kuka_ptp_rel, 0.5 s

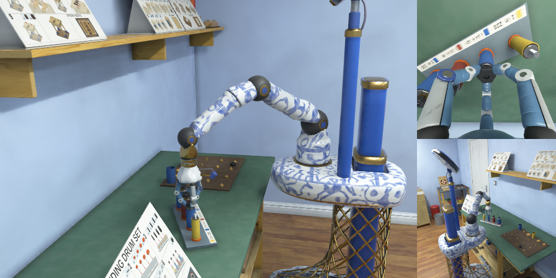R joints -45 53 -3 71 3 56 -21, 487 396 118, 0 0 -100, 47 88 0, 23, tips 0 -19 145, 17 9 145, -17 10 146. Torso joints 533. Base. Camera 43 1728 772, 26 -93 -28, -97 -26 -3

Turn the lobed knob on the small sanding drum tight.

PTP_REL {A1 -7.03, A2 0.96, A3 -12.34, A4 0.17, A5 11.71, A6 0.88, A7 53.22}
GRIP(7.9)
